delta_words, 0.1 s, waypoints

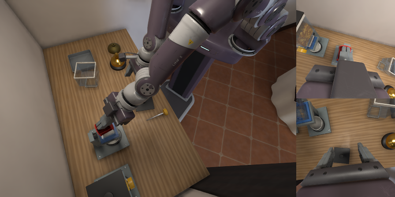R -38 573 372, -38 91 -16, -42 -2 91, 74. L -122 491 141, -64 69 -34, -49 -2 87, 1. Base. Camera 757, 6 89 45, 100 -7 0

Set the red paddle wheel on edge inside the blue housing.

R right 1 near 1 L left 10 down 19 away 8 tipnear 2 cw 3 open 2 B500500500
